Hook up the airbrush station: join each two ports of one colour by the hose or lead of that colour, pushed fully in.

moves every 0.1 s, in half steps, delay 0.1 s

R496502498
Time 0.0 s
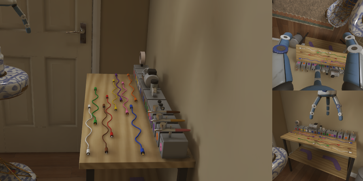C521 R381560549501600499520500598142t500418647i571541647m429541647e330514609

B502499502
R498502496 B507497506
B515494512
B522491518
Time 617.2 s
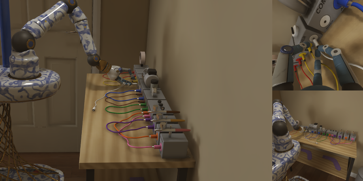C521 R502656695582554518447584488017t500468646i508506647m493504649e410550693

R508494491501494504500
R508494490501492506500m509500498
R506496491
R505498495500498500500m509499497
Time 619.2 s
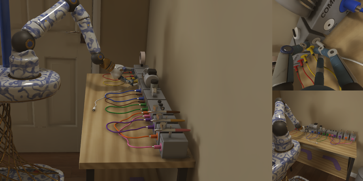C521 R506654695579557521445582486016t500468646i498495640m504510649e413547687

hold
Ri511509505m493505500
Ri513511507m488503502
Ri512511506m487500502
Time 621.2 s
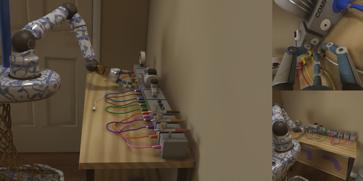C521 R504657695591539514461592495026t500480646i518510646m481509645e409559699

R495506495501508486500m501502501e486544526
Rm500502501
R499500496500500498500
Rm500501501
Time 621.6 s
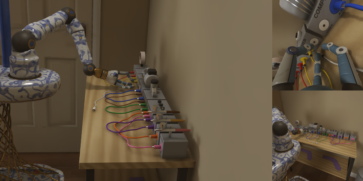C521 R503657694595531510469595497026t500480646i518511646m482511647e406566704

hold
hold
Rt500488500i493496500m506496499
hold
hold
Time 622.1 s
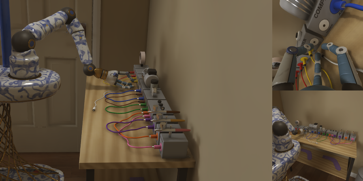C521 R503657694595531510469595497026t500477646i517510647m483510647e406567704

hold
hold
hold
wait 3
R499496496498500508500e484498509
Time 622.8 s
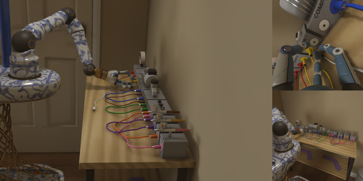C521 R503657694595531510469595497024t500468646i512507646m488507646e406567704

R499492496498500520500e479480504
R497490495496502526500
R499488494496502528500
R501488496498500530500
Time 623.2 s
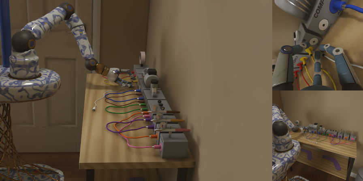C521 R503656694589545509456590495024t500468646i512507646m488507646e404560702

R501488496498500530500
R499490494497500524500e499478487
R499490494498500520500e497492495
Re499504504
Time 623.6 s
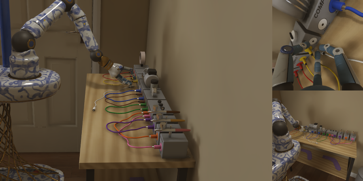C521 R503654694578561508439579494024t500468646i512507646m488507646e406548694

R499498494499500504500
R499502496
hold
hold
R499500496
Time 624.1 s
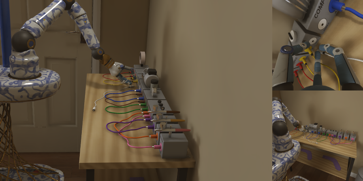C521 R503654694576564508436577493024t500468646i512507646m488507646e406546692

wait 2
Ri516509500m483510500
hold
Ri517510500m483510500
Ri511506500
hold
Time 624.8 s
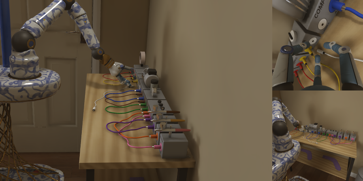C521 R503654694576564508436577493047t500468646i526515646m473516646e406546692

Ri503502500
hold
hold
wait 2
R481482494501500506500
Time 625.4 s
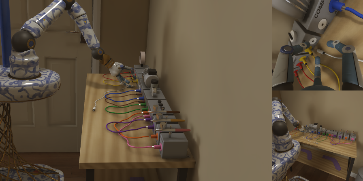C521 R503654694576564508436577493055t500468646i532519647m469518646e406546692

R465462492499500514500
R457446491497500524500
R459438491496500530500
R467442491498500528500
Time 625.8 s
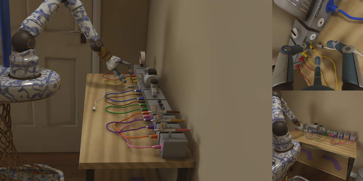C521 R496645694567573507427568492055t500468646i532519647m468519646e402536685

R475454491497500522500
R487474493
R495492497499500504500
hold
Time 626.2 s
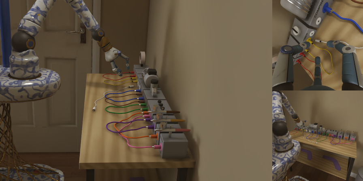C521 R491637693558581506419558491055t500468646i532519647m468519646e398525673

hold
Ri491495500m509495500
Ri484491501m515491501
Ri484491501m516491501
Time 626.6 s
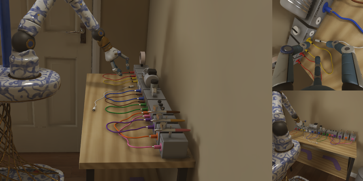C521 R491638693558582506419558491049t500468646i528516647m472516647e399525673

Ri486492499m513492499
Rm508495499
hold
Rm502499500
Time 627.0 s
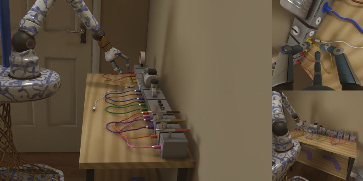C521 R491638693558582506419558491026t500468646i513507647m487507647e399525673

hold
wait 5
R497510493501492496500
R498518491502484492500
R500526490503476486500
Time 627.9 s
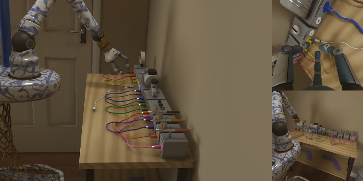C521 R491639693559580508420559488024t500468646i512507646m488507647e399525672

R501532488505470485500e537532518
R501534488507468485500e541536519
R500534490508468483500e546540516
R500532490508470483500
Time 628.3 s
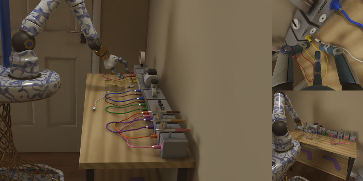C521 R492645692564573524432568474024t500468646i512507646m488507647e406528671

R501532488509472486500
R500528490508476490500
R500524492506484493500
R499514494
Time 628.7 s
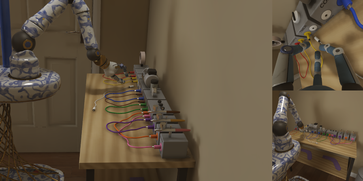C521 R492652691564565541445576466024t500468646i512507646m488507647e417536670

hold
hold
R518512502500498500500
R535526510500496500500
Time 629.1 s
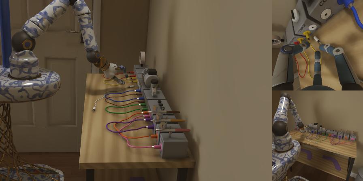C521 R493653691564564541446576465024t500468646i512507646m488507647e418537670

R538536512500494498500
R528536510500494498500
R518530504
R506524499
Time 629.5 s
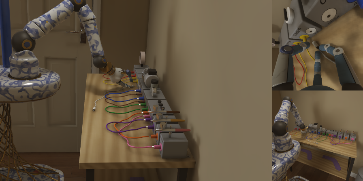C521 R500660694563564544447577463024t500468646i512507646m488507647e424544671

R498514498
R498506498
Ri500503501
Ri501505502m498503501
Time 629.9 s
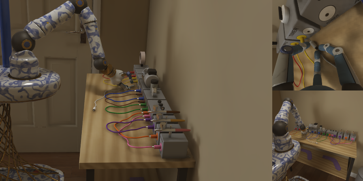C521 R501662694563564544447577463022t500468646i511505646m489505646e426547672

Ri501507503m498505502
R500502498i502508503m498504501
R504500499500496500500i502510504m499502501
R510500502500492500500i503510503
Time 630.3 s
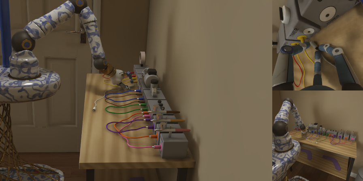C521 R501661694563564544448577463023t500468646i511507647m489507646e426547672

R510504502500490500500i504509502
R506510499500492502500i506506502
R505510497i508505502m500499500
Ri510504503
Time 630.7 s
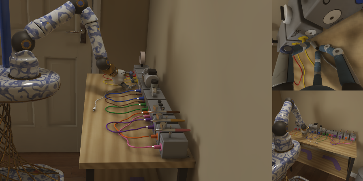C521 R503661694560564547450577460023t500468646i509508646m488507647e427547670

R500508498i512504503
Ri512505504m500501500
Ri510506504
Ri506508505
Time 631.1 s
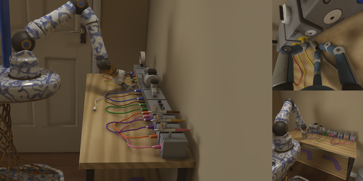C521 R503662695560564547450577460024t500468646i515505646m489505646e428548670

Ri502510505
Ri498507503m506498500
Ri486501498
Ri482501496m505498499
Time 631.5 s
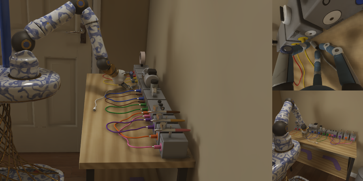C521 R503662694560564547450577460021t500468646i513505648m491505646e428548670

Ri484501496
Ri488502496
Ri488502496
Ri487501496
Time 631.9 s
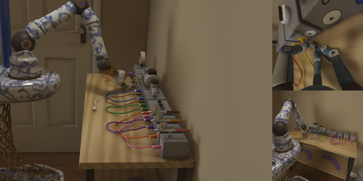C521 R503662694560564547449576460015t500468646i503503646m491503647e428548670

Ri486501495
hold
hold
hold
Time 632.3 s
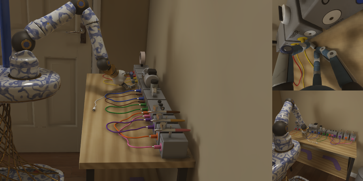C521 R503662694560564547449576460015t500468646i500503647m489503647e428548670

hold
hold
Ri508505500m499504499
Ri511504501
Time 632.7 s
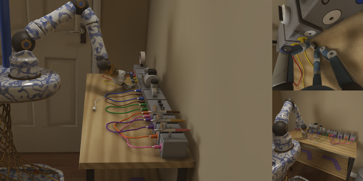C521 R503662694560564547449576460015t500468646i500503647m489503647e428548670

Ri511504500m499504500
Ri511505501m499504501
Ri511506500m498506502
Ri513507501m497508503
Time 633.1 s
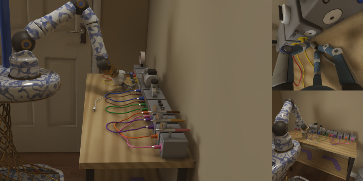C521 R503662695560564548450577460021t500468646i510505645m489505646e428548670

Ri513509503m497510503
R497504495500500500500i510510505m496511504
Ri500507504m495512504
hold
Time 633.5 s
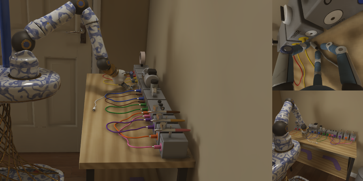C521 R503661695560564548450577460027t500468646i518508646m489507647e428548670

hold
hold
R493492496
R487476495
